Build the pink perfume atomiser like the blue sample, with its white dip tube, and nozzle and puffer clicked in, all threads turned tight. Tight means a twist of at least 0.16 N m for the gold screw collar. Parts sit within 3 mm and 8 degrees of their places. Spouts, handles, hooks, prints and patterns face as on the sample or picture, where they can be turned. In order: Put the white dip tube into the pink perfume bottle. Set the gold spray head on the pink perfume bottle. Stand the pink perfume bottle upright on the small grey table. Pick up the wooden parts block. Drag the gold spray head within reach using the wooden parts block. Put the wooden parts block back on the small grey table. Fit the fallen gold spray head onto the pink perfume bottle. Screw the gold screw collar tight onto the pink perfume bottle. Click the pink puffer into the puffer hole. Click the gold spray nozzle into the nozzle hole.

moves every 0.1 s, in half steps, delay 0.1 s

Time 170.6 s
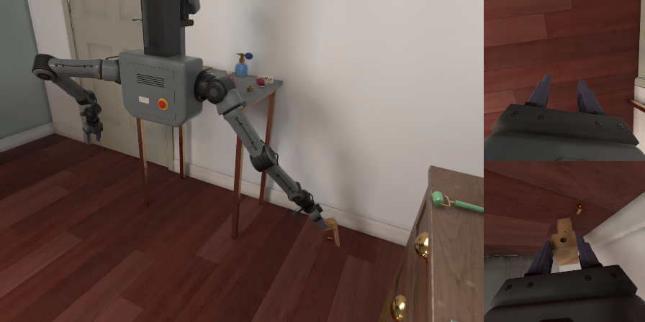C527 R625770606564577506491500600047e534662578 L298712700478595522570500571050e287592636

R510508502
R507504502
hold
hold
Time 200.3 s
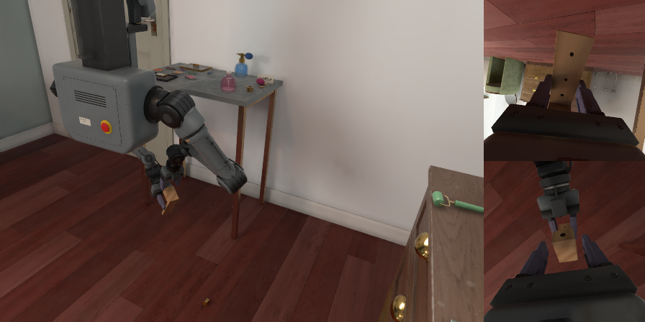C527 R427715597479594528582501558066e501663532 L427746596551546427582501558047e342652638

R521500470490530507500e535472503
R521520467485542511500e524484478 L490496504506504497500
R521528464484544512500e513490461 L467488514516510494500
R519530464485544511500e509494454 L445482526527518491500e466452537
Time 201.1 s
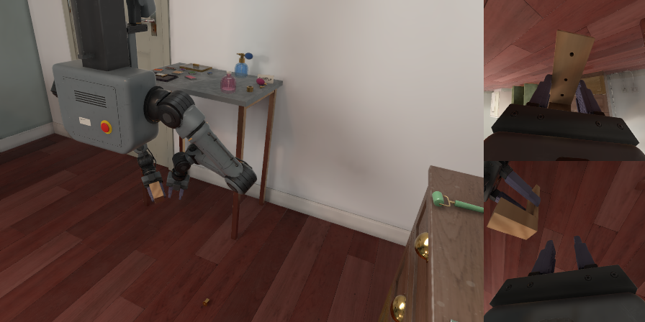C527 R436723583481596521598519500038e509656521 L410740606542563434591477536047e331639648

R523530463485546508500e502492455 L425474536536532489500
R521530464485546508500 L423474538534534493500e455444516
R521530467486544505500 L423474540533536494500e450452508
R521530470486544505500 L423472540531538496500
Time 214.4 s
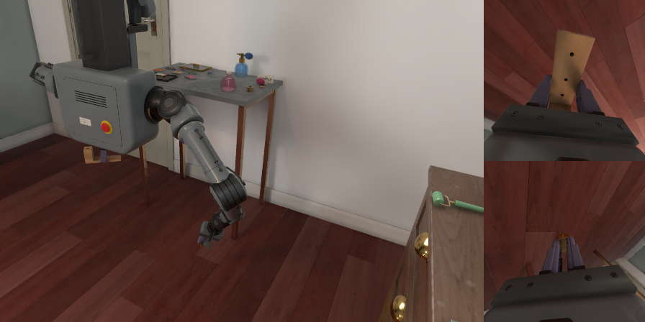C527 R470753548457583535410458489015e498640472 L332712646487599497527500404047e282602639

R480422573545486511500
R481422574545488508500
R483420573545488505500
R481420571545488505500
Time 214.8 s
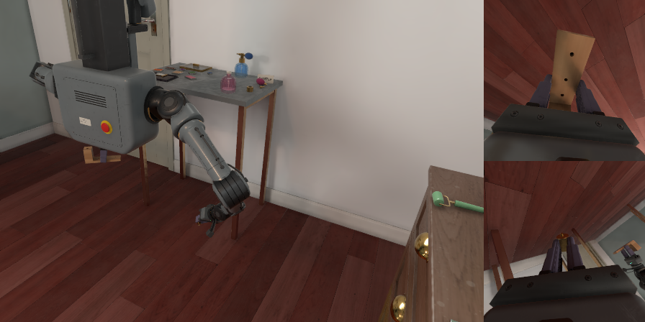C527 R466735564447564556415460465015e500637472 L332712646487599497527500404047e282602639

R481420571547492504500
R483420570547494504500
R483418570545496502500
R483418570547496501500
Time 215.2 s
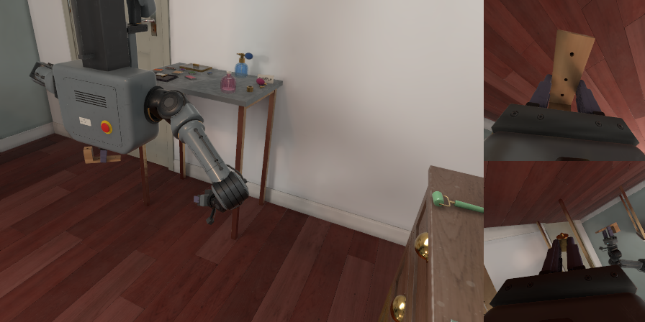C527 R462717580442541571419474448015e500638472 L332712646487599497527500404047e282602639

R483418570548498499500
R486420567545500499500
R489436553535502500500
R490456536525500501500
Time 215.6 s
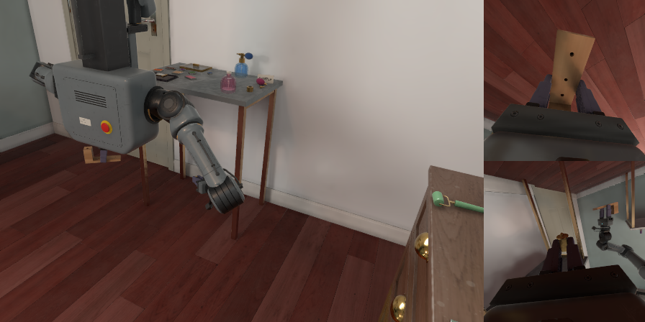C527 R459699595441515580419494442015e497644474 L332712647487599497527500404047e282602639

R495476518514500501500
hold
hold
hold
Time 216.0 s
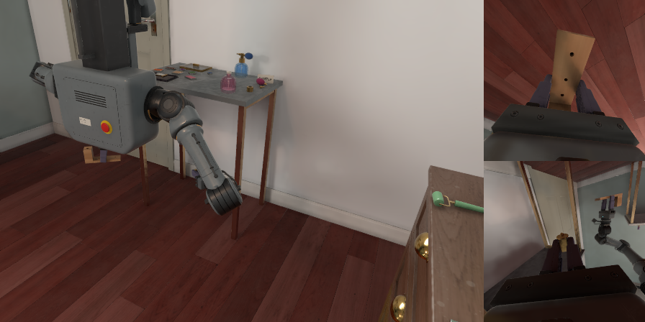C527 R458695598441508581419499441015e495647476 L332712647487599497527500404047e282602639

hold
R499496501 L499494501
R499488501e500490500 L499488501e501488501
R500482500e500480503 L500480500e503478503
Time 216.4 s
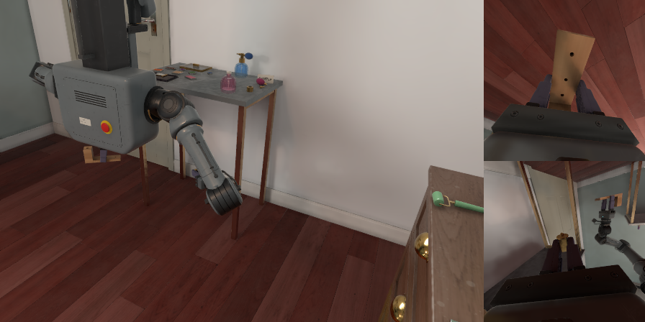C527 R458694598442508581419499441015e495647476 L332711647487599497527500404047e281601639

R500474500e500472503 L501472501e503472503
R501466501e500466500 L500466500e501466501
R501460501e500460500 L500458500e500462500
R500454500e501456499 L500450500e499456499
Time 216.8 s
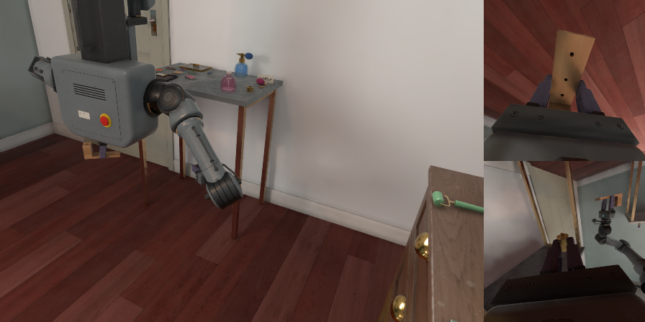C527 R458688598442508581419499441015e495641476 L332704646487599497527500404047e282595639

R500450500e502454496 L499448501e499456499
R500456500e501458499 L499456501e500458500
R500458500e500460500 L500458500e501460501
R500462500e499462501 L500460500e501460501
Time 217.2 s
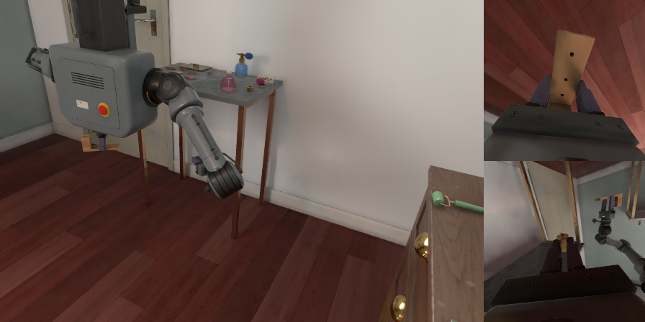C527 R458677598442508581419499441015e496631476 L332694646487599496527500404047e281586639

R497458500e500460500 L500456500e501458501
R497460500e500460500 L499460501e501460501
R500460500e500460500 L499458501e501460501
R500462500e500462500 L500460500e501462501
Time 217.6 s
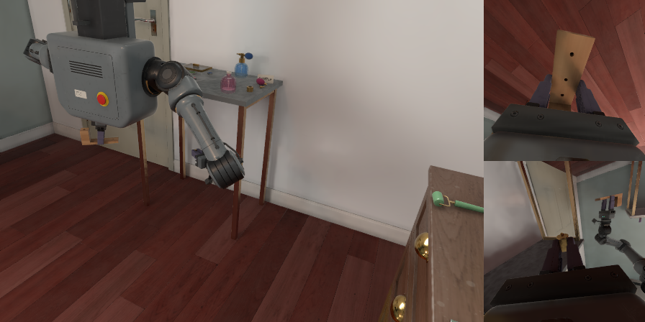C527 R458668598442508581419499441015e496622475 L332685646487599496527500404047e281577639

R500462500e500462500 L501462501e501464501
R500462500e499462501 L500462500e501462501
R500460500e500460500 L500458500e501458501
R499460501e500462500 L499458501e501460501
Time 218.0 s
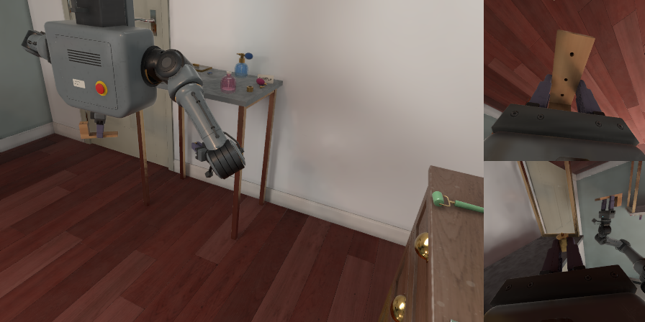C527 R458659598441508581419499441015e495613475 L332676646487599496527500404047e281568639

R499462501e500462500 L499460501e501462501
R500462500e500462500 L500462500e501462501
R500464500e500462500 L500462500e501464501
R500464500e499462501 L500462500e501464501
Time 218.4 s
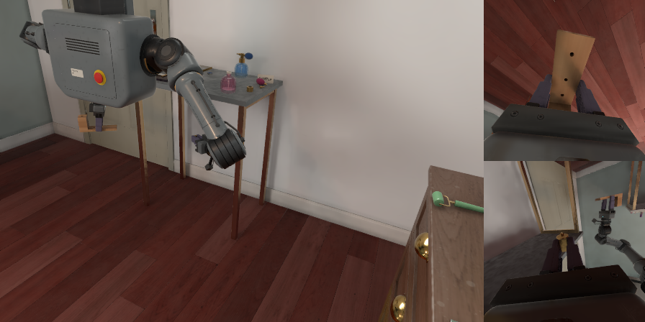C527 R458651598442508581419499441015e495605475 L332667646487599497527500404047e281559639

R501460501e499460501 L500460500e501460501
R500458500e500458500 L500458500e503458503
R500460500e500460500 L499458501e501458501
R500460500e500460500 L500458500e501460501
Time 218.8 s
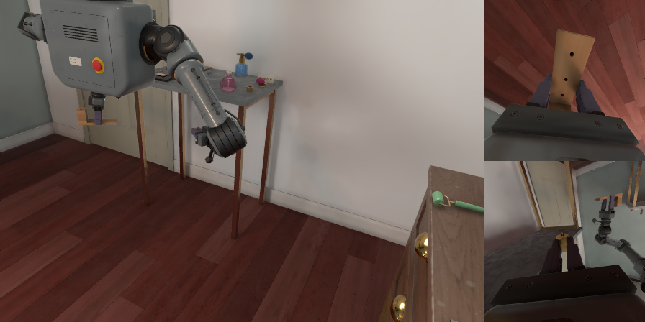C527 R458642598441508581419499441015e495596475 L332658646487599497527500404047e281550639

R500458500e500460500 L500458500e501460501
R500460500e500460500 L500460500e501460501
R499460501e501460501 L500458500e501460501
R499458501e501460501 L499456501e500460500
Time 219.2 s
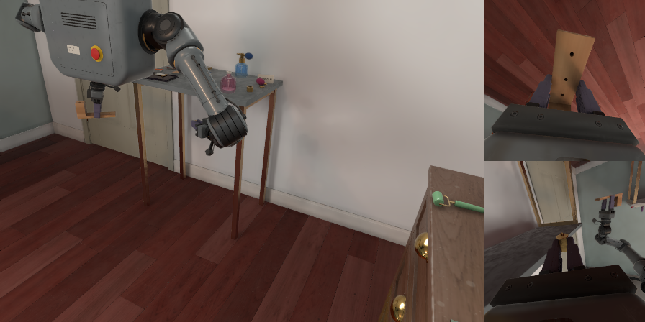C527 R458633598442508581419499441015e495587475 L332650646487599496527500404047e281541639

R500460500e500462500 L500460503e501460501
R500464500e500464500 L500462500e503462503
R500466500e499464501 L500464500e501464501
R500470500e498464504 L500470500e503466503
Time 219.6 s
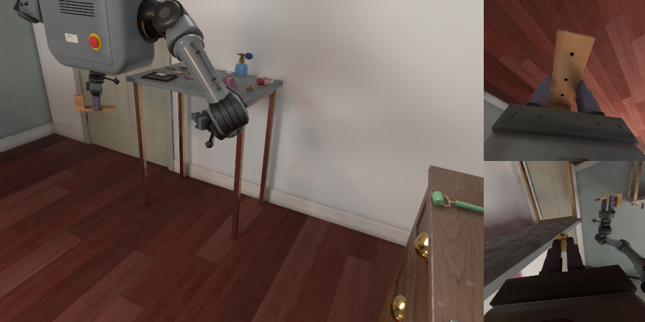C527 R458624598442508581419499441015e496578475 L332641646487599497527500404047e281533639

R500478500e498472504 L500478500e504470504
R501488501e499484501 L500486500e503482503
R501494501 L500492500
hold
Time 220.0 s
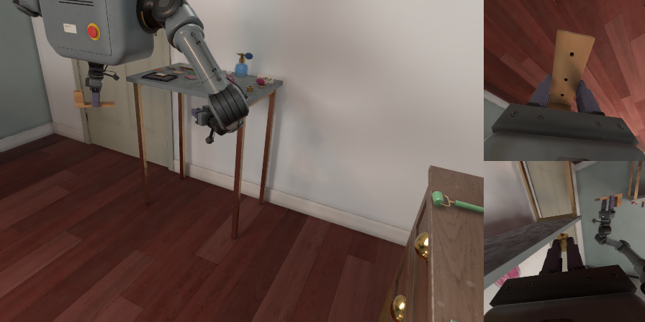C527 R458620598442508581419499441015e495572476 L332637647487599497527500404047e282527639

hold
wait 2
R500494500 L500492500
R500486500e500488500 L500486500e501486501
R500478500e499478501 L499478501e501476501
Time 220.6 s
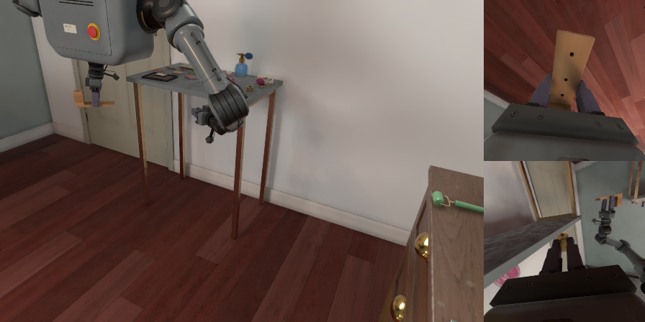C527 R458620598441508581419499441015e495572476 L332636647487599497527500404047e282526639

R499472501e499470501 L499470501e501470501
R499464501e500464500 L500462500e501464501
R500456500e501458499 L500454500e500458500
R500450500e503454497 L500448500e499456499
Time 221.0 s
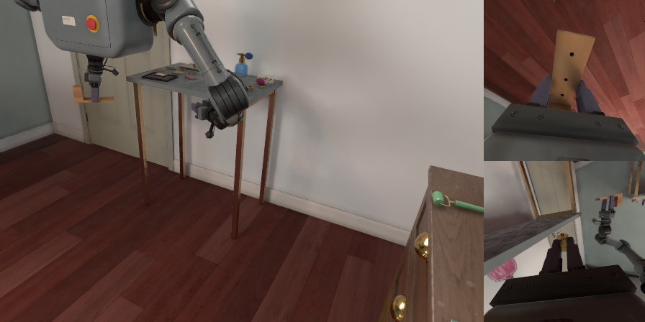C527 R458613598442508581419499441015e495565476 L332630647487599497527500404047e282520639

R500450500e503456497 L500448500e499456499
R500460500e500462500 L499458501e500460500
R500464500e499464501 L499462501e501464501
R500462500e500462500 L500460500e501462501
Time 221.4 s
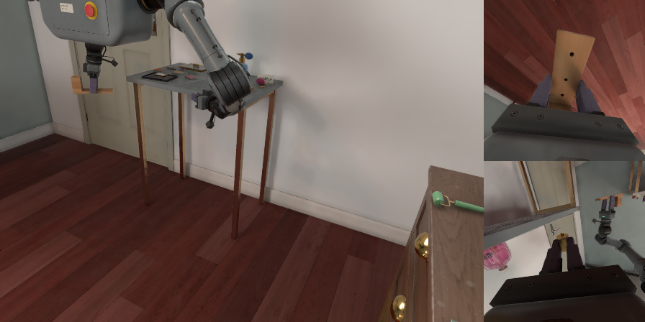C527 R458603598442508581419499441015e496556475 L332619646487599496527500404047e281510639

R500462500e500462500 L500462500e501462501
R500460500e500462500 L500460500e501462501
R500462500e500462500 L500460500e501462501
R499464501e500462500 L499462501e501462501
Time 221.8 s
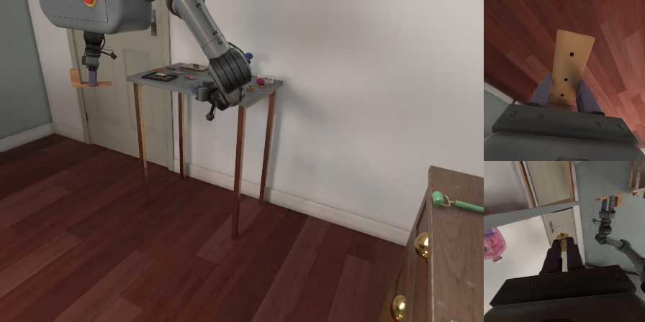C527 R458594598442508581419499441015e496547475 L332611646487599496527500404047e281502639

R499464501e499462501 L499462501e501462501
R500460500e500460500 L501458501e501460501
R500460500e500460500 L500458500e501460501
R500458500e500460500 L500458500e501460501
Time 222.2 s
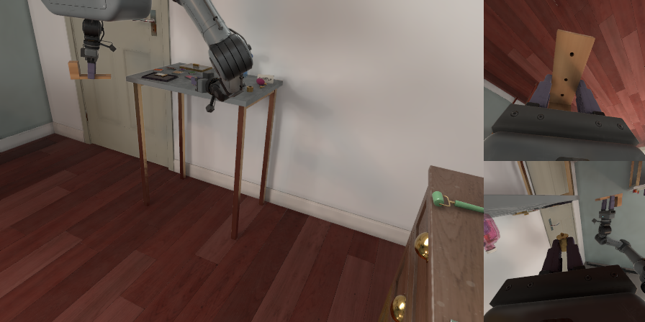C527 R458586598442508581419499441015e496539476 L332602647487599497527500404047e281493639

R500460500e500460500 L500460500e501460501
R500462500e500460500 L500460500e501460501
R500460500e500460500 L500460500e501460501
R500458500e500460500 L499458501e500460500
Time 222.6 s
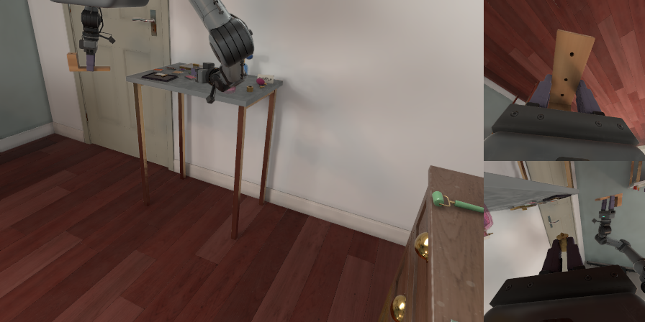C527 R458577598442508581419499441015e496530476 L332593646487599497527500404047e281484639

R500462500e500462500 L499460501e501460501
R500462500e500462500 L500460500e501462501
R499460501e500462500 L500460500e501462501
R500462500e500462500 L500462500e501462501
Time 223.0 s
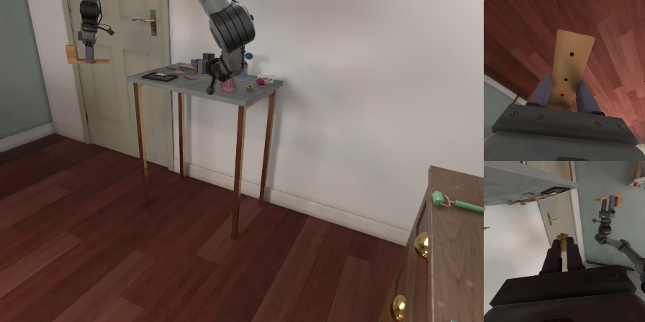C527 R458568598442508581419499441015e496521475 L332585647487599497527500404047e281476639

R500462500e500462500 L500460500e501462501
R500462500e500462500 L500460500e501462501
R500464500e499462501 L500462500e501462501
R500462500e499460501 L499460501e501460501
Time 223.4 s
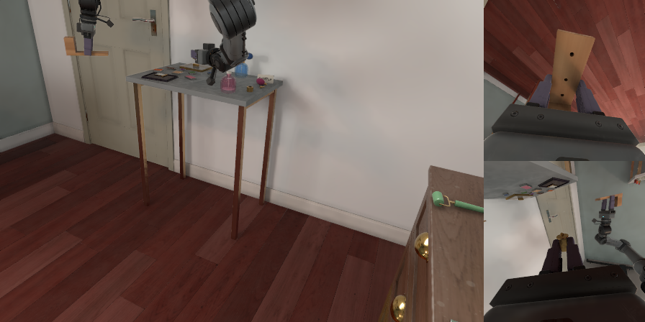C527 R458558598442508581419499441015e495510475 L332575646487599497527500404047e281465639

R499460501e499460501 L499460501e503460503
R499466501e500464503 L500466500e504462504
R500476500e500470503 L500474500e504470504
R501484499e499482501 L500482500e503482503
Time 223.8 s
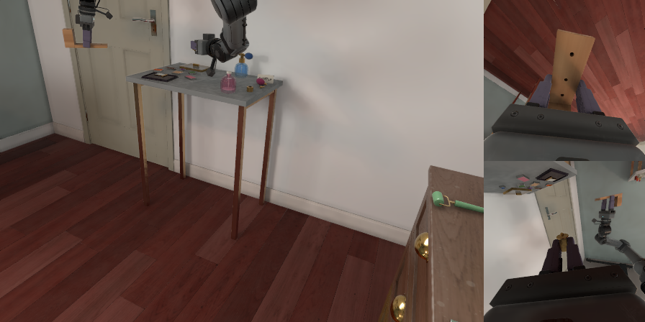C527 R458551598441508581419499441015e495504476 L332568646487599496527500404047e281458639

Re499492501
hold
hold
hold
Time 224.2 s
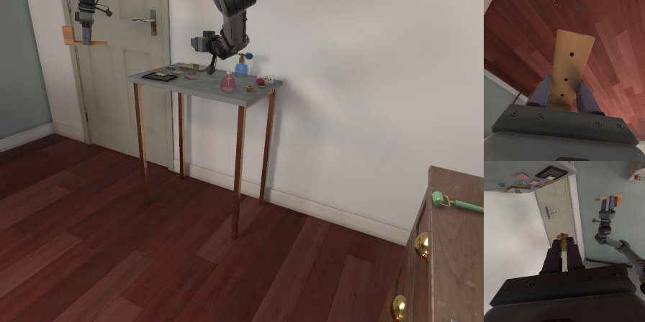C527 R458550598441508581419499441015e495501476 L332566646487599497527500404047e282456639

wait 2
B501501497
B502504489
R500498503 B503507480
B504509471
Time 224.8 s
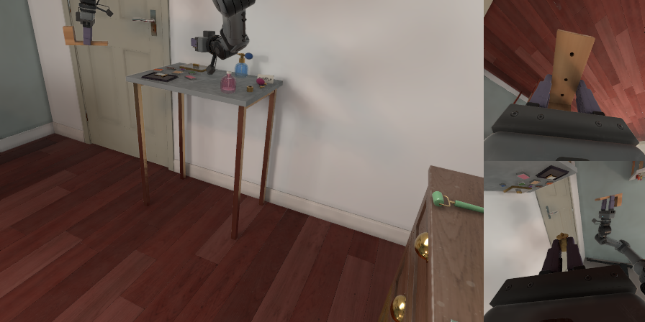C527 R458549598443508582418499443015e494501475 L333566648487599497526500403047e283456642

B506511463
B507514455
B509516448
B510518442
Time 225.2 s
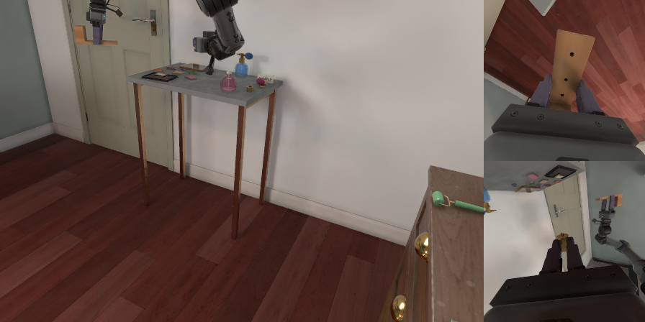C527 R461549594452508587412499452015e482501468 L342566658486599498515500401047e291456657

B511520436
B511521431
B512522427
R500500500501500499500 B513523424
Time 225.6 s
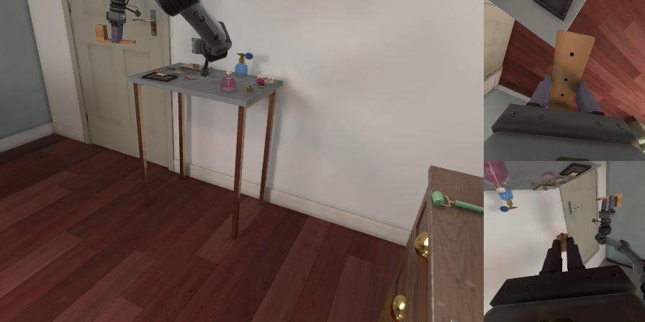C527 R464549588470508595405499470015e461501460 L360566673486599501495500400047e310456683

B514524422
B514524420
B514524420
B513524421
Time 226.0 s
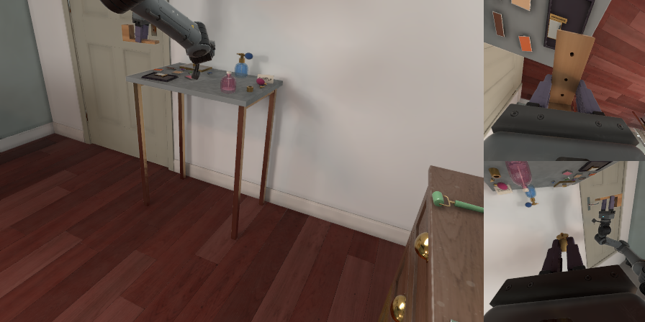C527 R466549579494507600400500494015e432501456 L386566687487599504471500404047e339456708

B513523423
B513522427
B512521431
B511520435
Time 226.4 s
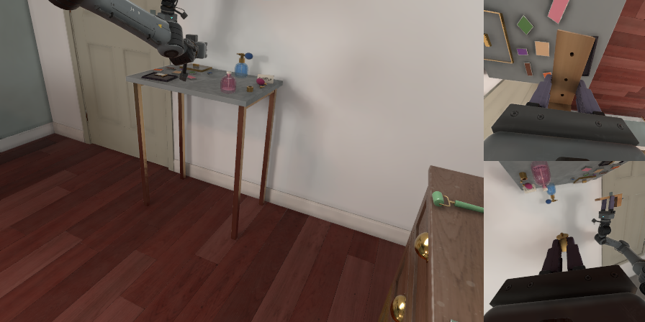C527 R466549569520507598402500520015e398501460 L417566694488599507447500415047e382456728

L500498500 B510518441
B509516447
B507514454
B506512462
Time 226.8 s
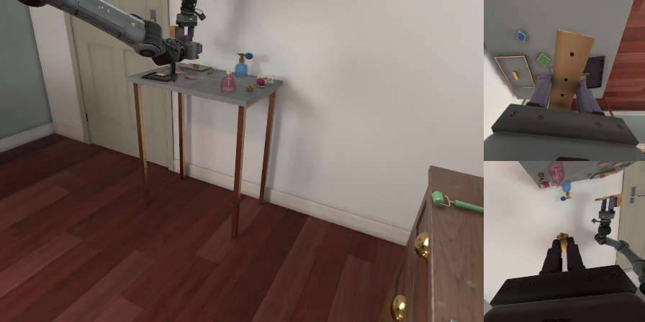C527 R464549563536507593407500536015e383501465 L437566695490599509434500425047e403456733

B504509471
B503506479
B502504488
hold
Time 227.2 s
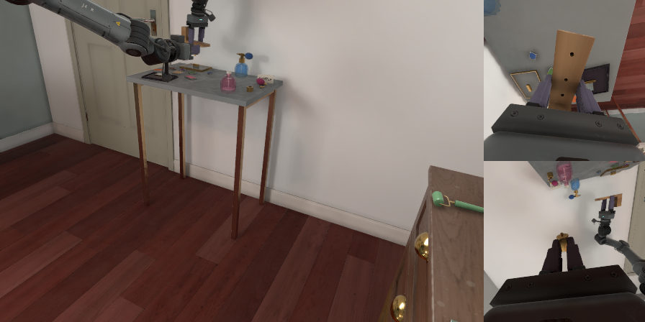C527 R463549560545507589411500545015e372501470 L448566693491599510427500431047e418456734

hold
hold
hold
hold
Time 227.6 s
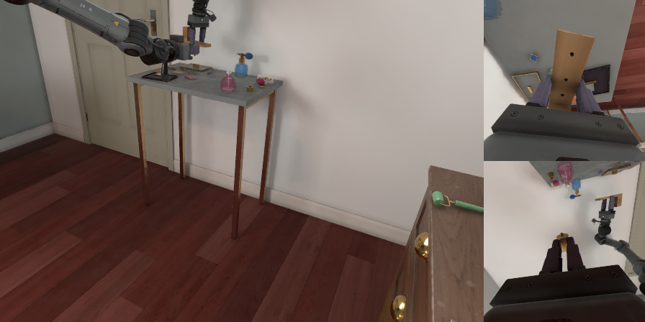C527 R463549559545507589411500545015e371501470 L449566693491599510427500432047e419456735

hold
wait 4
L504500499
L527508494500504500500
L553518487500508500500
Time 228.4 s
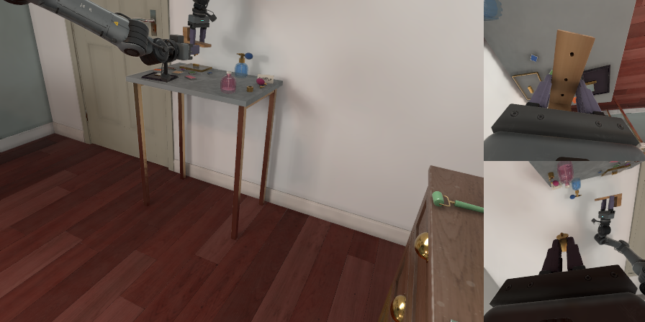C527 R463549559545507589411500545015e371501470 L450566693491599510426500432047e420456735

L577526481501512501500
L590530477501514501500
L596534477501514499500
L596534477501514499500
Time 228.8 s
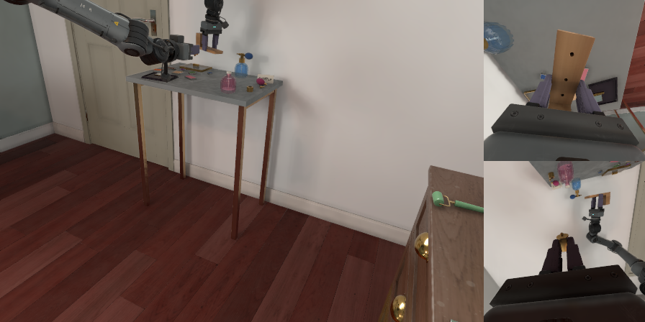C527 R463549559545507589411500545015e371501470 L467573688491599511420500439047e434459727

L595532476500514500500e569518439
L593532477501514499500e564516436
L586536481501514499500e555522436
L570544482500512500500e544532438
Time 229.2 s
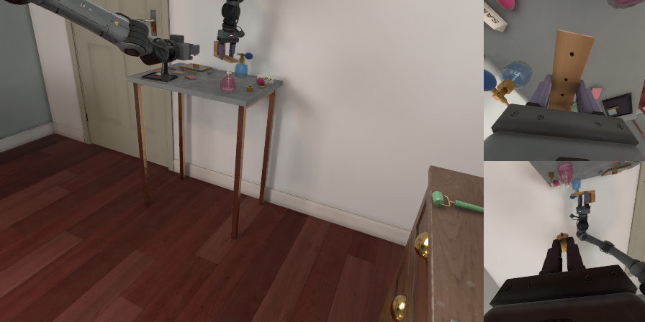C527 R463549559545507589411500545015e371501470 L488581683493599512414500449047e450464713

L542556489e528538450
L516566496e514542462
L501574501501500499500e507546466
L500572503
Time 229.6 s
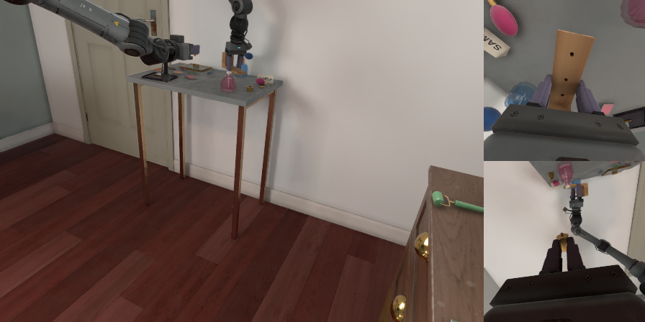C527 R463549559545507589411500545015e371501470 L496595681493599512412500452047e457472702

L500554503
L500536500
L500516500
L499504501
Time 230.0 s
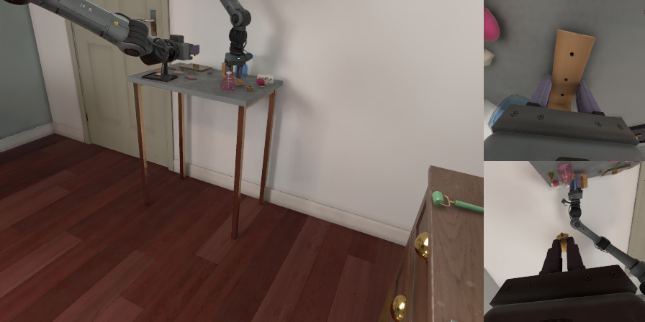C527 R463549559545507589411500545015e371501470 L496606681494599512412500452047e457481695

hold
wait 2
L500500500
L501504501
L500504500
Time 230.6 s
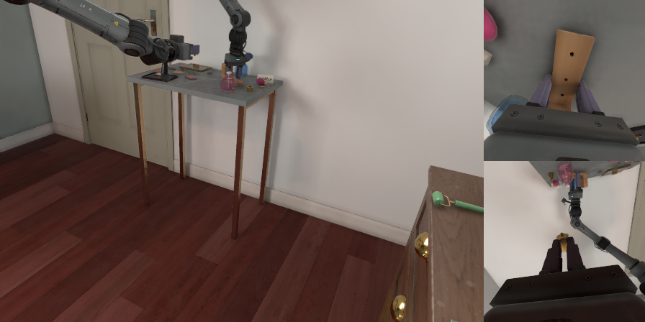C527 R463549559545507589411500545015e371501470 L496606681494599513412501452047e457481695

L501502499
L501502499
L500502500
L499502501
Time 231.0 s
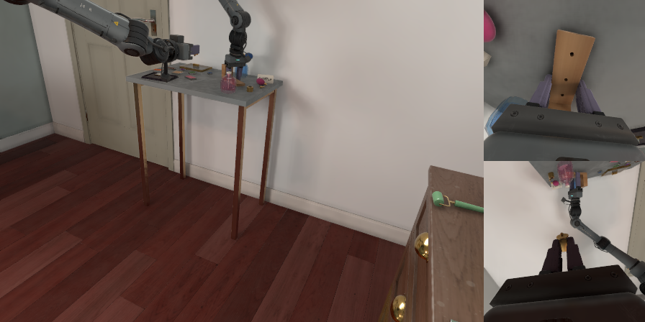C527 R463549559545507589411500545015e371501470 L496607681494599513412501452047e457482694

L500502500
L500502500
L500502500
hold
